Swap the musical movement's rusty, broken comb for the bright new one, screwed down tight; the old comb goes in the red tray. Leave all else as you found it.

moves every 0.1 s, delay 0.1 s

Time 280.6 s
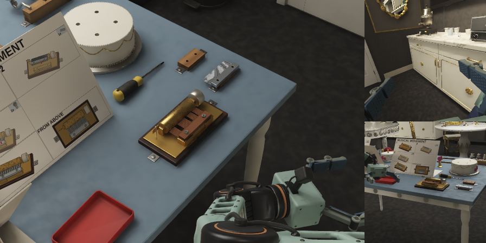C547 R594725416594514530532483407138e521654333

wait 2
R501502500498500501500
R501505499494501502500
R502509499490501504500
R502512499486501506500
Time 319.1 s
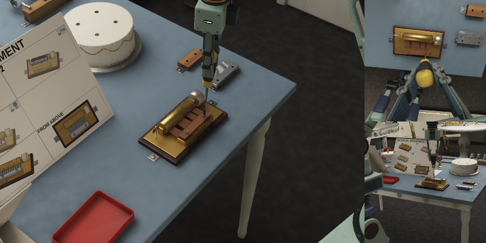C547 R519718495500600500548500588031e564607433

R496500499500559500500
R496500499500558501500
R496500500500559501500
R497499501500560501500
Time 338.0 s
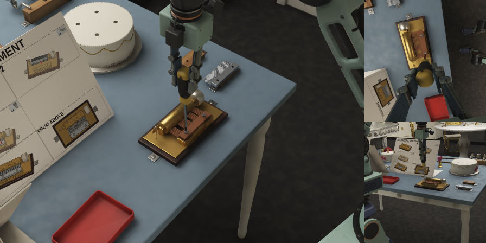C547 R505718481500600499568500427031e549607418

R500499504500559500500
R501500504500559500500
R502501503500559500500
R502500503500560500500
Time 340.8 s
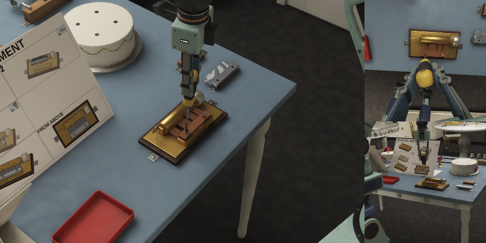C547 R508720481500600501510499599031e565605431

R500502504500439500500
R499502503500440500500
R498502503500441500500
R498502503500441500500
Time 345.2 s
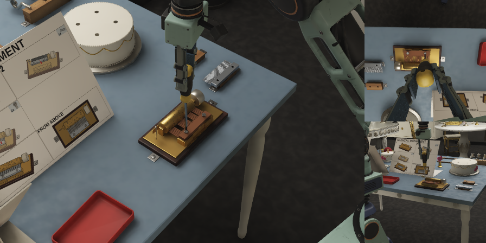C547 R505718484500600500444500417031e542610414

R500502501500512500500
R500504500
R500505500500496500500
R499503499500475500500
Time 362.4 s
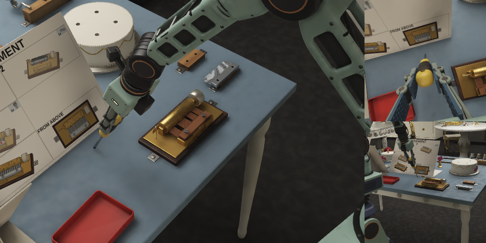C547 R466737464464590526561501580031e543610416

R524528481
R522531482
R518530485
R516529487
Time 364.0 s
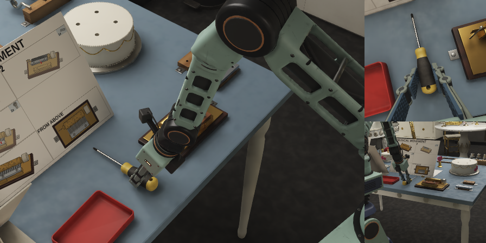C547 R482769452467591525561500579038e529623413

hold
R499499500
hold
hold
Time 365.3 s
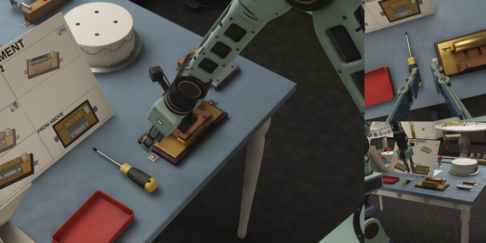C547 R492743465470593523561500579021e556605424

R540498548498500497500
R541503547498500498500
R540509545498500499500
R536514541499501499500
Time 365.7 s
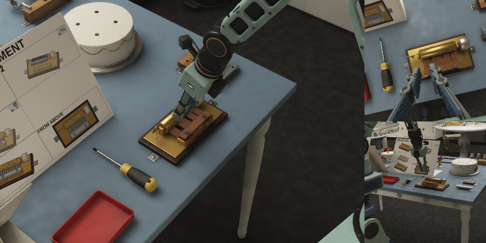C547 R509743486473594520561500580021e572609440

R524521527
R511523513500500499500
R503515505
R501505501
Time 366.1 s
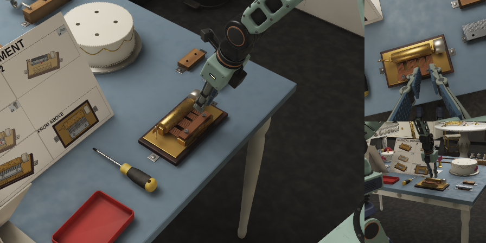C547 R517751496475595519561501579021e575615447

hold
hold
hold
hold
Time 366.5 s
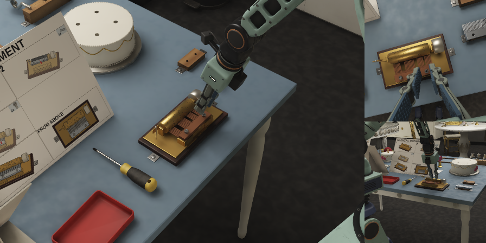C547 R517751496475595519561500579021e574615447

R499508500
R499515501
R499516501
R500512501
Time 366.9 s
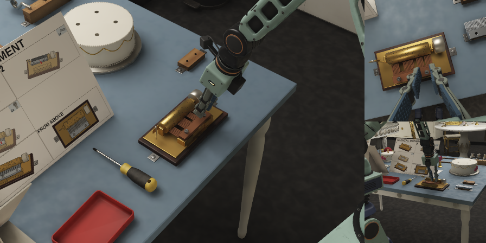C547 R517756497475595519561500579021e572618449

hold
R500502500
hold
R500500500500500500478
hold
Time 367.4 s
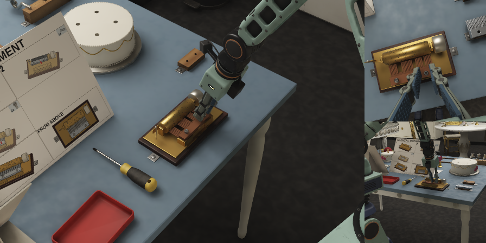C547 R517758497475595519561500579021e572619450

hold
hold
hold
hold
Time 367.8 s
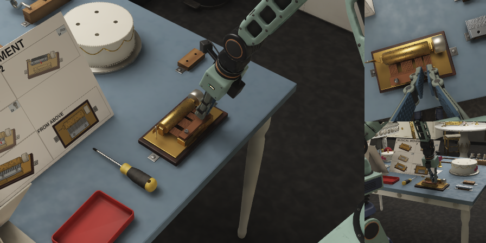C547 R517758497475595519561500579009e572619450

hold
hold
R500490499
R501480501
R504475509e518490497
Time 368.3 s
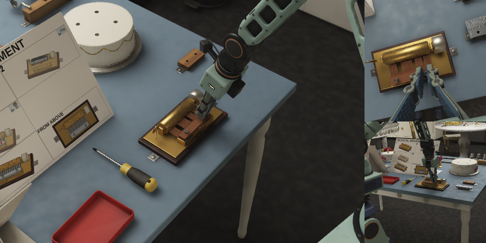C547 R517755497475595519561500579009e573616448

R508477520
R515483536
R521488548
R523494555
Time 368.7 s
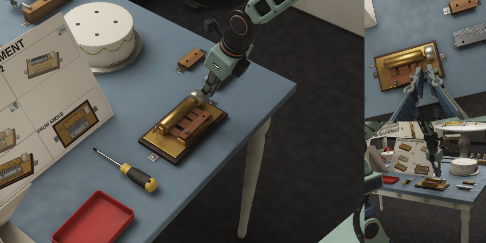C547 R522746508475595519561500579009e584618452

R523498556
R524501558501500500500
R524505557
R523512553
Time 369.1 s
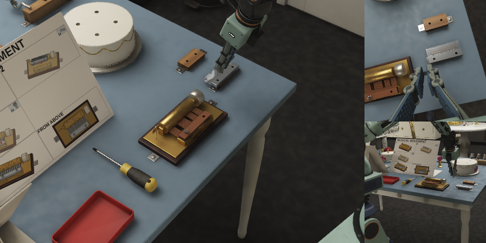C547 R531745533475595518560501580009e592632463

R520518548
R513523532
R505525515
R501516504
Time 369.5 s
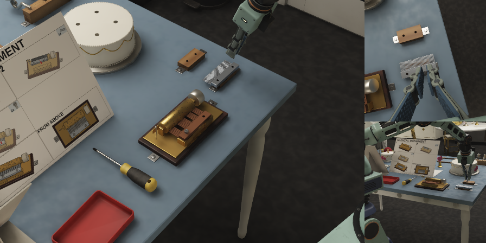C547 R538754550474595518560501580009e593648469

hold
R500499500
hold
hold
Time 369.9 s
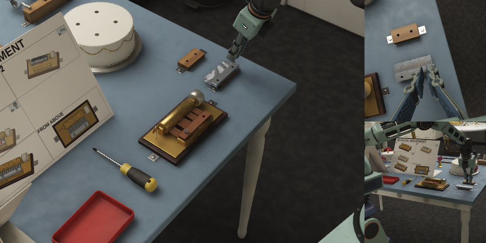C547 R538756551474595519561500580009e593648469

hold
R500504500
R500507500
R499509500
R499508501
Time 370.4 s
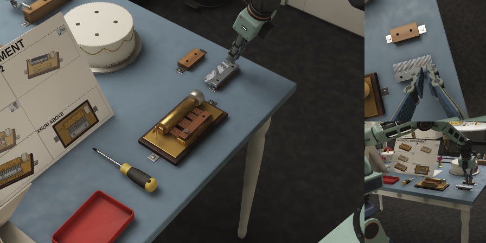C547 R538758551474595519561500580009e592650470

R499507501
R499506501
R499505501
R500505500
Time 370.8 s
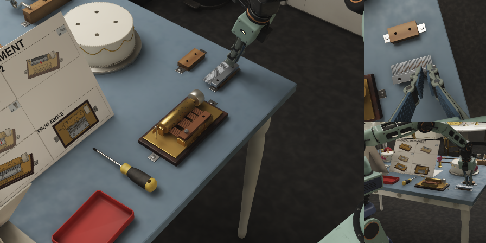C547 R537761551474595519561500580009e592652470

R500505500
R500504500
R500503500
hold
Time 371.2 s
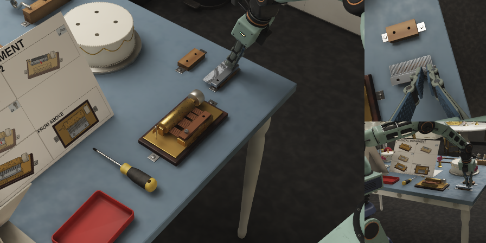C547 R537763551474595519561500580009e592653471

hold
R500500500500500499511
hold
hold
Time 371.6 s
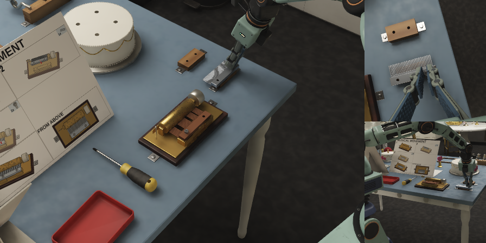C547 R537763551475595519560500580015e591653471

hold
hold
hold
R500487499
R499473497
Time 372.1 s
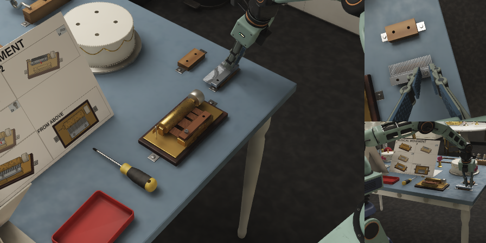C547 R537763551475595519561500580020e591651470

R493461486
R486459473
R480466461e500456480
R476477451499500500500e496459478
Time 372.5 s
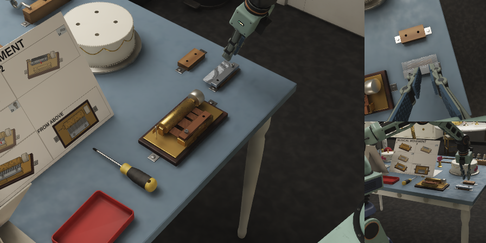C547 R534747543475595520561499579020e592634464

R473487446
R472493445
R473498445
R473500444
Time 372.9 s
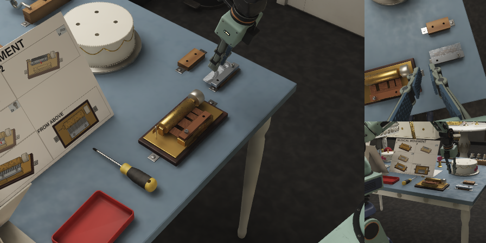C547 R523742519475595520561499579020e585619453

R473502445
R472504444
R474508447499500500500
R476513451
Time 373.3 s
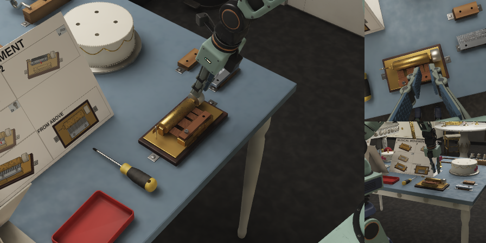C547 R512743495475595520561499579020e572610442

R483520467
R491523482
R497516493
hold
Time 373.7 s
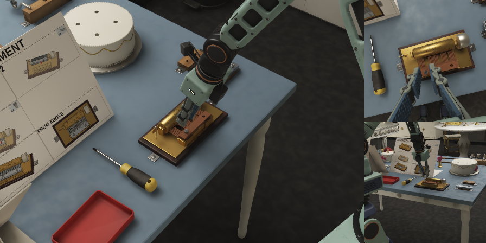C547 R506751482476595519561500579020e563612439

hold
hold
R500508501500500501500
R501515502
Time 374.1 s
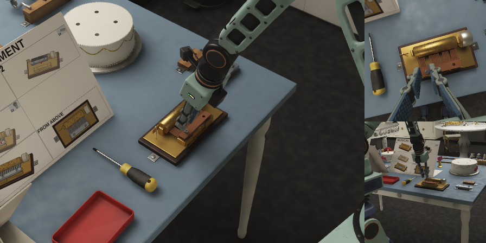C547 R506752482475595519561500579020e563613440

R501517501
R500513500
hold
R500502500
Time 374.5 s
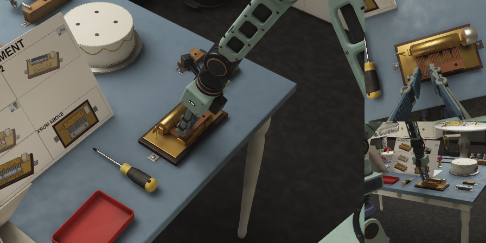C547 R506758483475595519561500579020e560616442

hold
R500501500500500500479
hold
hold
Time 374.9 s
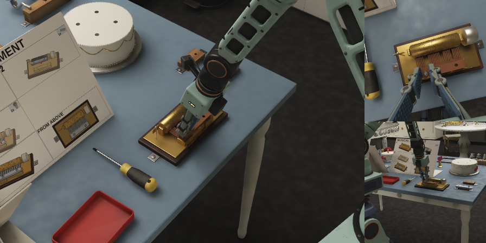C547 R506758483475595519561500579010e560616442

R500500500
hold
hold
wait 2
R500491500
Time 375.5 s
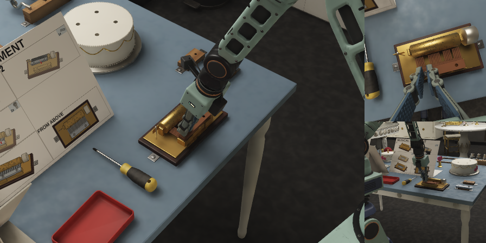C547 R506758483475595519561500579009e560616442

R500481501
R503477506
R506478514
R511482529
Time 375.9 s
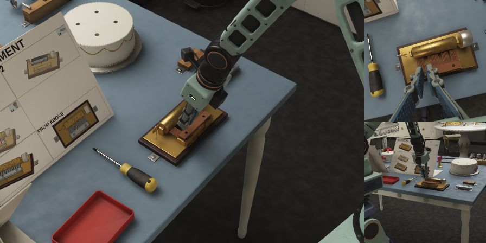C547 R507751484475595520561500579009e566612440

R516487542
R520493550
R522496553
R522498552
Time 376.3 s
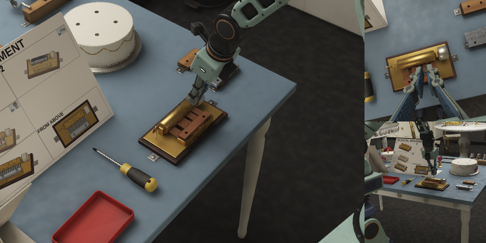C547 R514745503475595519561501579009e579617450

R522500553
R522501553501500500500
R520503551
R516515541
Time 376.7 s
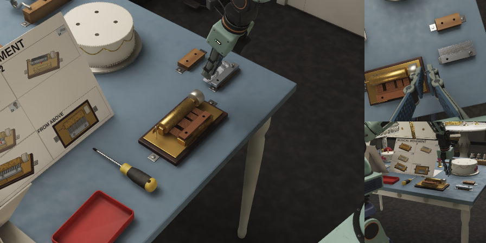C547 R523745526475595518561501580009e587629460

R512528529501500500500
R506531515
R502526504
R500515500
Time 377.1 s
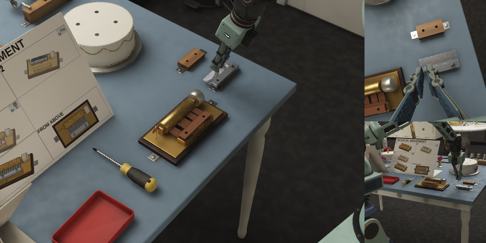C547 R527756537474595518560501580009e587640466

R499506499
hold
hold
R501502499
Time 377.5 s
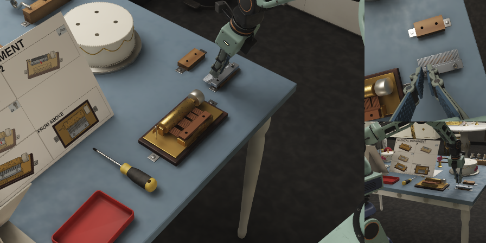C547 R526759537474595519561500580009e587641466

R502504499
R501506500
R500506501
R500506501
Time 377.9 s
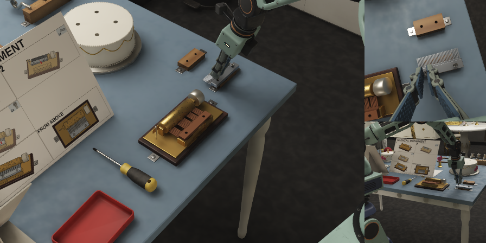C547 R527761537474595519561500580009e587642467

R500505500
R500504499
R500504499
hold
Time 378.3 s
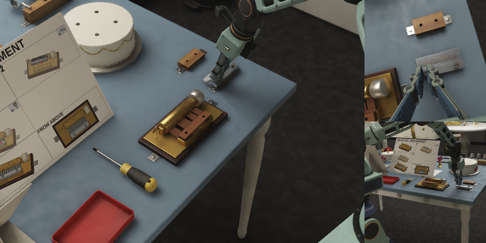C547 R527763537474595519561500580009e586643467

hold
hold
R500500500500500500511
hold
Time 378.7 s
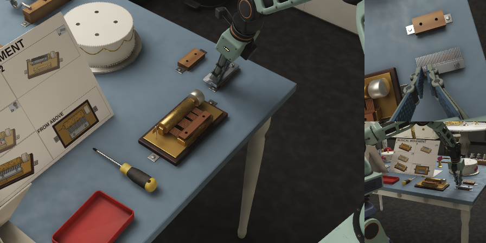C547 R527763537474595519561500580009e586643467

hold
hold
hold
hold
R500490500500500500503e503494498
